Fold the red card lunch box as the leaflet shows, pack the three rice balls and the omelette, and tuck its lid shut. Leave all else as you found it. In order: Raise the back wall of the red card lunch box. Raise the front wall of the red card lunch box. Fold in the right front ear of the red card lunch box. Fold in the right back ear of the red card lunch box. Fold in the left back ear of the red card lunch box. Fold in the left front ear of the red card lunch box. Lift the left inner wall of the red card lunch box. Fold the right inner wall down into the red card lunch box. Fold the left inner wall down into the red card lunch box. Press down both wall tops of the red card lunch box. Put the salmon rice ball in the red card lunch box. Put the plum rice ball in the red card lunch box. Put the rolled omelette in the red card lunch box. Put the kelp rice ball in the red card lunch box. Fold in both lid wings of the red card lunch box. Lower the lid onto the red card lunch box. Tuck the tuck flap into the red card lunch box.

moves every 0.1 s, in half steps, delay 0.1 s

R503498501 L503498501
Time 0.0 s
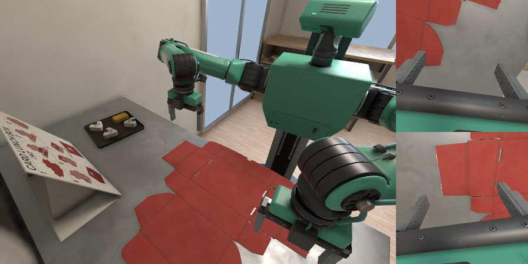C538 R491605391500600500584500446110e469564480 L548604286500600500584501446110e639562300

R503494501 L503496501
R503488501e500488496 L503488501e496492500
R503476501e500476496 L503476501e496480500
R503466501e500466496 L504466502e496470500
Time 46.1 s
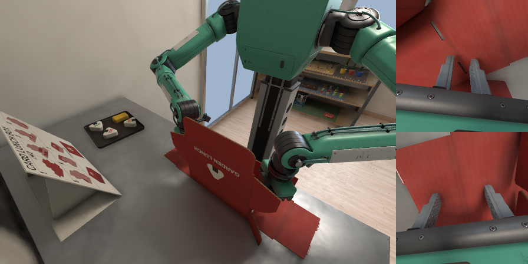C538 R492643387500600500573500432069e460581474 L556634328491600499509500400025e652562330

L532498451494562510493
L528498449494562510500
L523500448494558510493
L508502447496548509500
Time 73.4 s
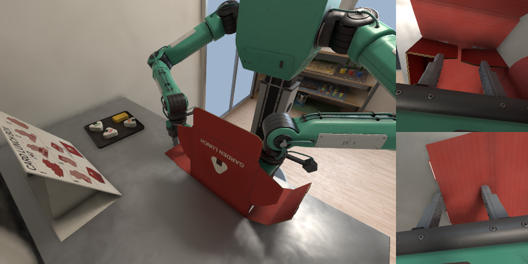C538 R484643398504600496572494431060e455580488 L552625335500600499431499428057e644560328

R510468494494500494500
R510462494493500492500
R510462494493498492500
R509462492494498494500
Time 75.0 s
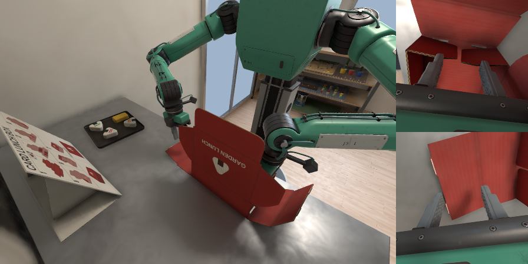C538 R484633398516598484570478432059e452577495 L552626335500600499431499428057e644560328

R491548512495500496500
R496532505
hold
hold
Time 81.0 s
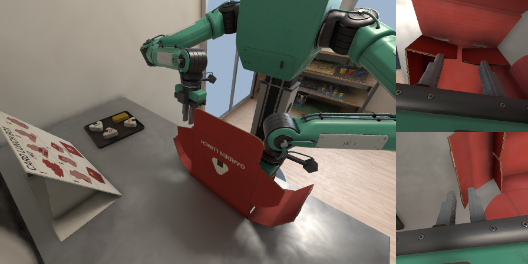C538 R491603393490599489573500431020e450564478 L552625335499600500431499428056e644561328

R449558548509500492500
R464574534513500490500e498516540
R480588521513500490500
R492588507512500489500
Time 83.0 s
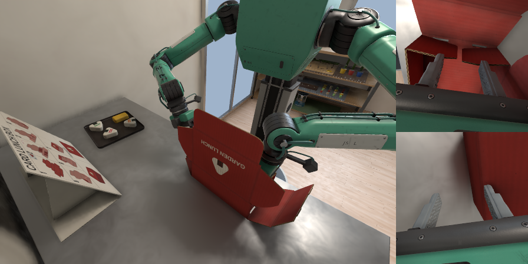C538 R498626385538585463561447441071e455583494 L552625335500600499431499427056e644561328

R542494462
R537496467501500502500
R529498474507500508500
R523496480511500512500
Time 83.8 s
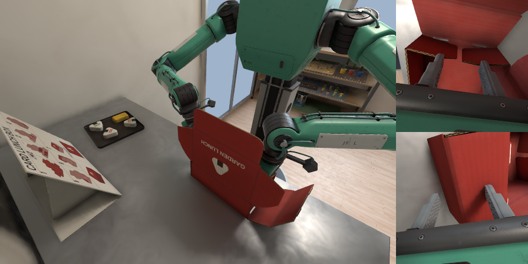C538 R511624373533589468564454439071e460585479 L552625335500600499431499427056e644560328

R509520495531500533495
R500528500531500533500
R494534506530500531486
R488534511524500525500e518482455
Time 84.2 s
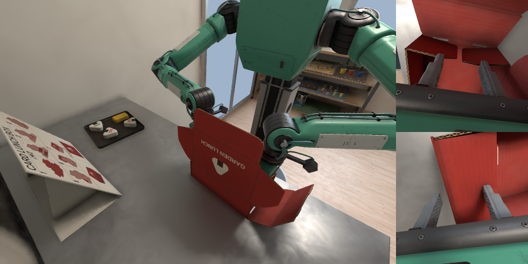C538 R512629372513598488571483432056e464580463 L552625335499600500431499427056e644561328

R486532512518500520484
R488526511510500513500
R490516510504500507487
R492510509
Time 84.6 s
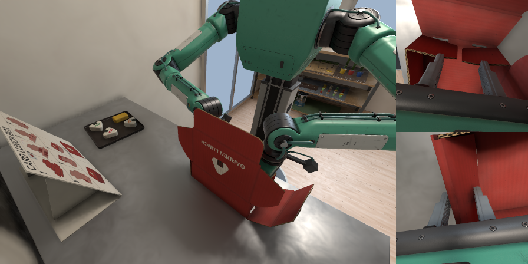C538 R510635374500600499573500431024e467578457 L552625335499600500431499428056e644560328

R494502506502500499492
R498500504
R496500505499500503500 L505512501
R496504505487502514500
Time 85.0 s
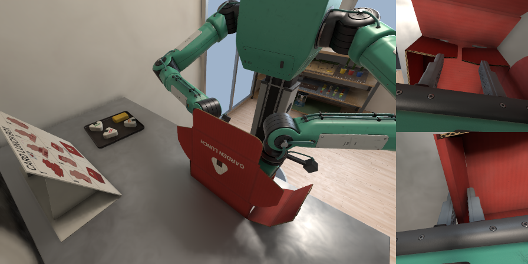C538 R509636375500600499573499431017e467578457 L552625335499600500431499428056e644560328

R496506505474502527500
R494508506468500532500
R495510507466500533500
R495512507466500533500e496508514
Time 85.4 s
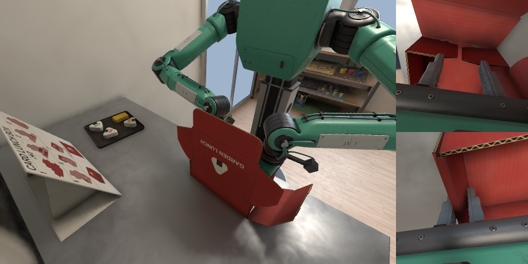C538 R509636375482596480572499431017e465578460 L552625335499600500431499427056e644560328

R495510507470500531490e499508510
R495508507481500520500e501508506
Re501504502
hold
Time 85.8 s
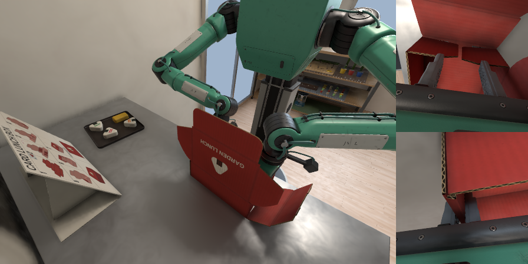C538 R508636375466587464572500431009e465579463 L552625335500600499431499427056e644560328

R499508503500500500500
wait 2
L503482501501498497500
L508450498502492499488
L517422490500470500500
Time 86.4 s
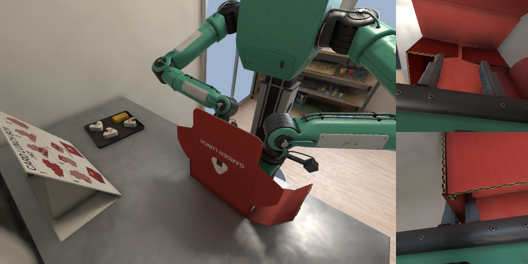C538 R508636375466587464573500431009e465579463 L553623335500600500432500427057e645559327

L531416482500450500486
L540432470500436500500
L546452460500428500493
L551474452500426500500e545478506
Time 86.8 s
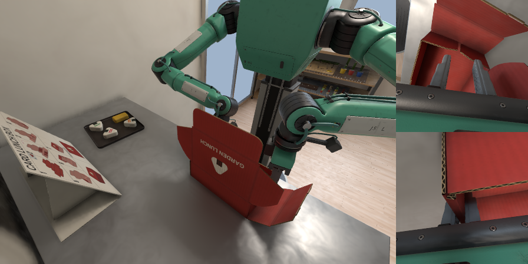C538 R508636375466587464573500431009e465579463 L558609331500600500459500409035e651554327

L554488450500426500494
L553496448500426500500
L553502448498426501500
L550508450496428505500
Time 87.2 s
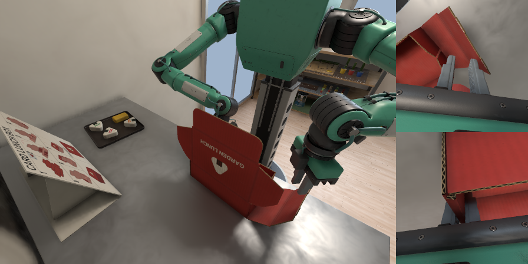C538 R508636375466587464573500431009e465579463 L570605319500600500513500401022e662551329

L546520452495430507500
L541538455495434507500
L533556465496446505497
L522584478503466498500e497516502
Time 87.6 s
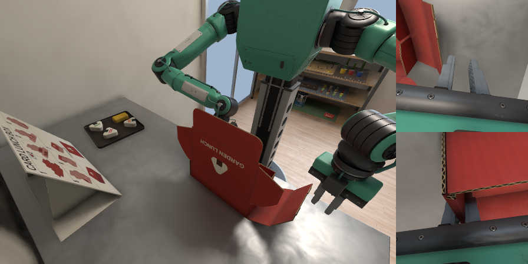C538 R508636375466587464573500431009e465579463 L580610308496600496561500421022e671550333

L511598491508486491500e474526494
L503566498507496492500e476524495
L501524502
hold
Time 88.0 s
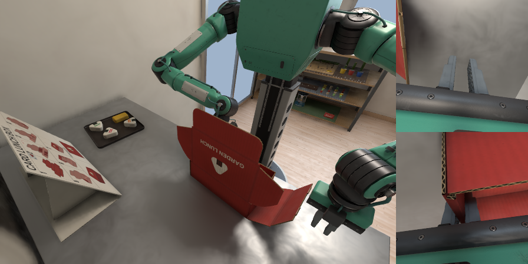C538 R508636375466587464573500431009e464579463 L583627305500600500573500432019e669555333

hold
R501508502
hold
hold
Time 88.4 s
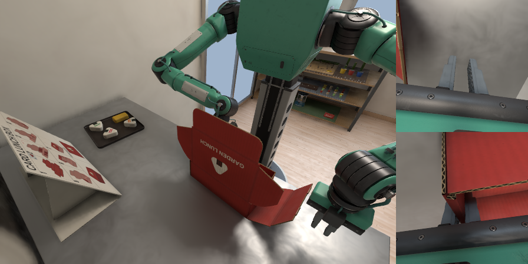C538 R508636375465587464573500431009e465579463 L583627305500600500573499432019e669555333

L498496504
hold
hold
hold
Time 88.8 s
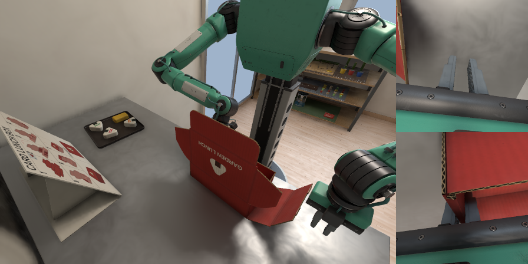C538 R508636375465587464573500431009e465579463 L583627305500600500573499432019e669555333

hold
hold
hold
L482500517
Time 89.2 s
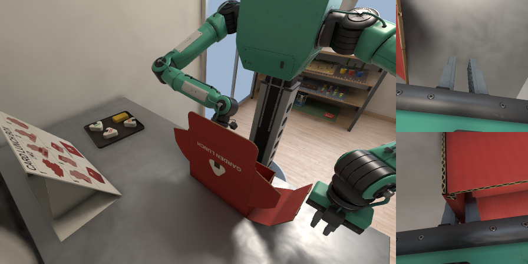C538 R508636375465587464573500431009e465579463 L583627305500600500573499432019e669555333

L463500535501500502527
L452498544507500508500
L450496545513500515538
L454496545521500525500
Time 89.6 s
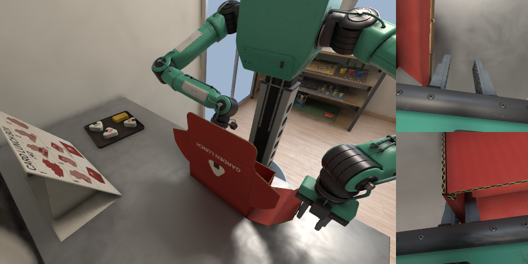C538 R508636375466587464573500431009e465579463 L577627311498600502573503432046e666557332

L459492540530500531505
L464492537534500536500
L464492537536500539500
L464492537535500540500
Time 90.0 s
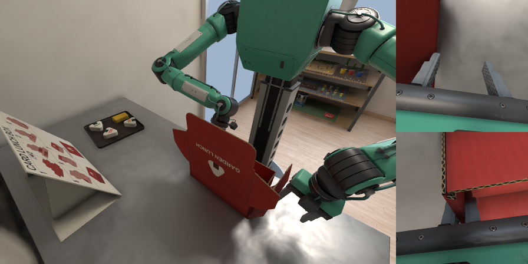C538 R508636375465587464573500431009e465579463 L568626319477595522569531435068e668559333

L461490536532500535503
L459492540520500523500e489516502
L459494540508500509500
L464494534499500498500
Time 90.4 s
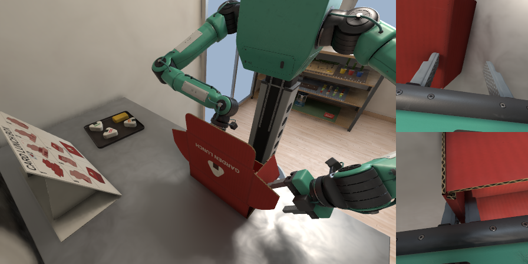C538 R508636375465587464573500431009e465579463 L558625328456580541558561446071e668564335

L472496528492500491500
L475496524489500488500
L476498523485500486500
L478500522483500482500
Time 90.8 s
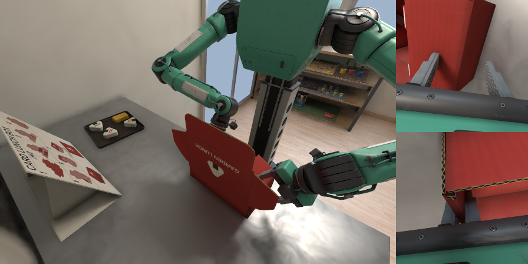C538 R508636375465587464573500431009e465579463 L553624333460584537562554443071e663564333

L480502521480500477500
L486510515474500471500
L492518509469500467495
L501526502469500467500
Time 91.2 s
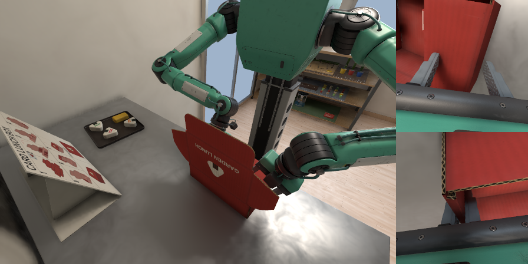C538 R508636375465587464573500431009e465579463 L549625337476594522569533436071e652564330

L507532496471500470485
L511534491476500475500
L513532490482500480484
L511524491489500488500
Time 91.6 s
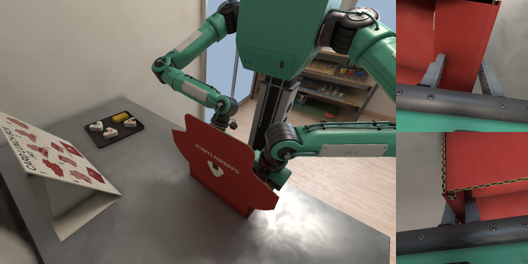C538 R508636375466587464573500431009e465579463 L550632336495600504573506432044e644565329

L509516492494500494490
L509510495498500497486
L505504497499500498489
L503502498
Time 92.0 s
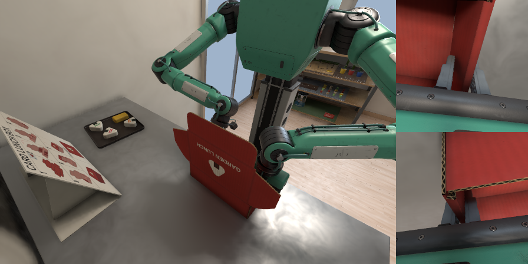C538 R508636375466587464573500431009e465579463 L552635334500600500573500432024e643566329

L503502498498500501500
L503506498485500511500e519496501
L502510496469500522500
L505512497461498529500
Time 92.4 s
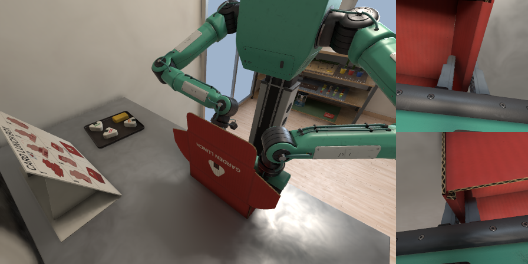C538 R508636375466587464573500431009e465579463 L552635334495600498573502431022e645565329

L507514496462498531500
L507516496464498530500
L508518498467498526490
L508520498478500515500
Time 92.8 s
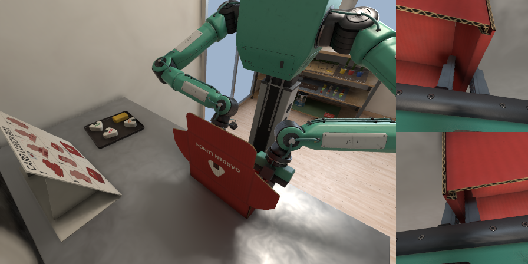C538 R508636375466587464573500431009e465579462 L552634334469590470573502431021e658567333

hold
hold
hold
hold
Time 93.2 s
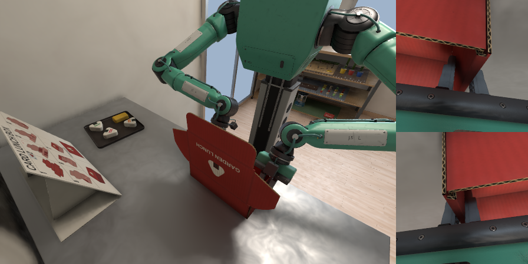C538 R508636375466587464573500431009e465579462 L552634334463586465572503431020e660567334

L506520499499498494506
L503518501499498494510
L502518503499498494508
L496500505500498496500
L498498504513500486500
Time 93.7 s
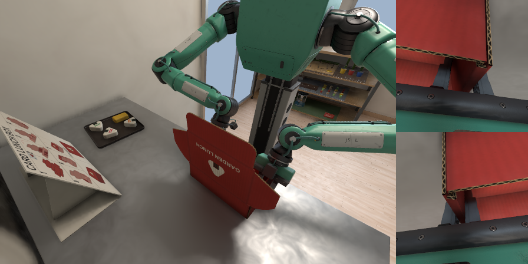C538 R508636375465587464573500431009e465579462 L552637334465587465573501431029e659569334

L498500504524500474503e458484483
L498500504534500467500
L497502506537502465500
L499502505535502468500
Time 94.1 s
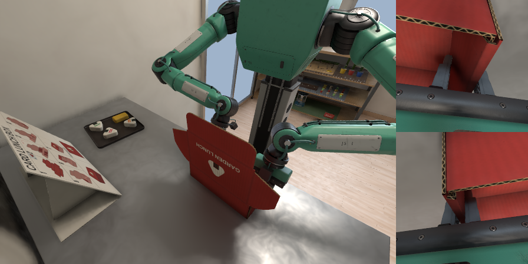C538 R508636375465587464573500431009e465579462 L551637335483597482573500431032e648566330

L499504505530502471500
L498514504518500483500
L499524503506500494495
L503522501
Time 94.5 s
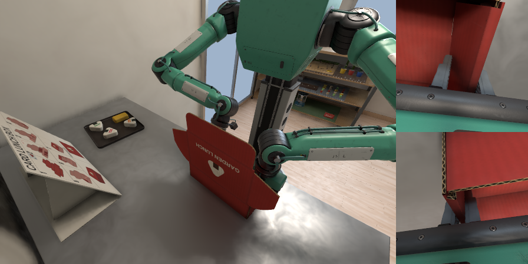C538 R508636375465587464572500431009e465579462 L551638335499600500572500431032e642566330

L503510501500500500489
L504508500
L506508499499500498490
L505508497499500498490
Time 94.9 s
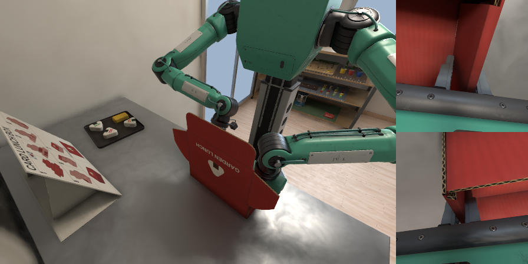C538 R508636375465587464572500431009e465579463 L551640335499600501572502431026e642567330

L507508496496500498490
L509508495496500498490
L509508495495500496490
L509508495495500496490
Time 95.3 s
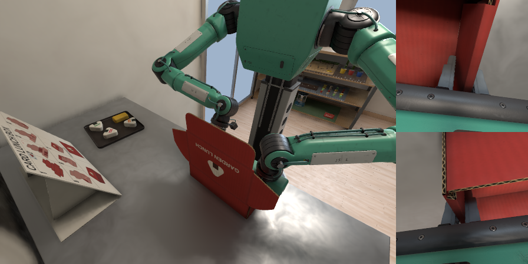C538 R508636375465587464572500431009e465579462 L552640334498600502572503431019e644567330

L509508495495500496491
hold
L503508498498500497505
L503506498499500498500
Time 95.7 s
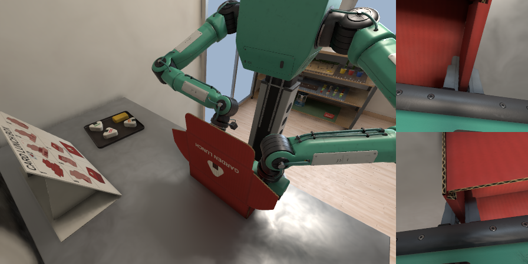C538 R508636375465587464572500431009e465579462 L553640333499600501572501431010e644567330

L503504501
hold
L501498502497500502500
L500494500485500513500
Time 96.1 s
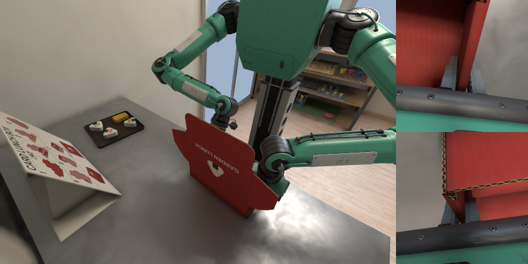C538 R508636375465587464572500431009e465579462 L553641333500600501572501431015e644567330

L500490500471500526500
L499488503465500532500e548494507
L499486503465500532500
L498484504467500531500
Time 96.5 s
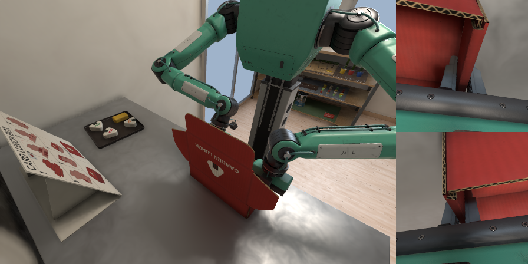C538 R508636375465587464573500431009e465579463 L553639333481596481572500431015e654566331

L498486504469500530492
L498490504480500521500
hold
hold
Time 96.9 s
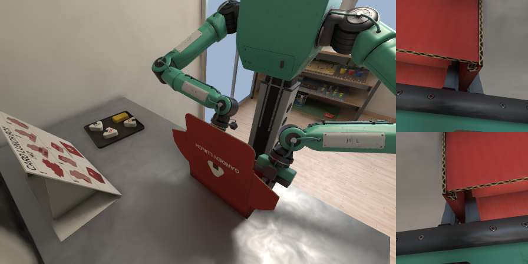C538 R509636375465587464573500431009e465579463 L553637333466587465572500431009e659568334

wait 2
R499516503 L499506503
R499524503 L499514503
R498532504500502500500 L499520503
R498538504 L499528503
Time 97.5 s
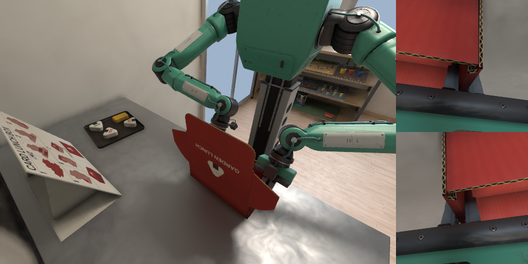C538 R508636375465586463573500431010e465580463 L553637333466587464572500431009e659568334

R498534504 L499528503
R498528504 L499526503
R497528502 L499530503
R497532502 L499536503
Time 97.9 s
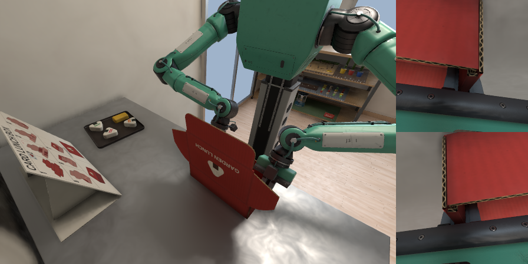C538 R509639375465586464572500431010e465581463 L553638333465586463572500431010e659568334

R497536502 L499540503
R497538502 L499540503
R497538502 L499540503
hold
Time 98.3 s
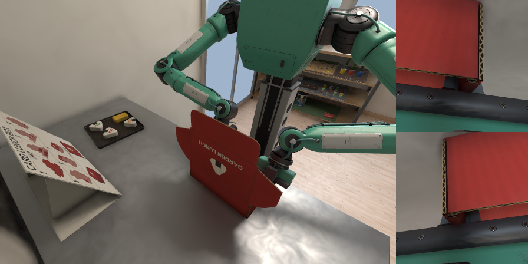C538 R509640376466587464572500431010e466581463 L553639333466587463572500431010e659569334

hold
hold
hold
R497536502498500501511 L498536501501500502511
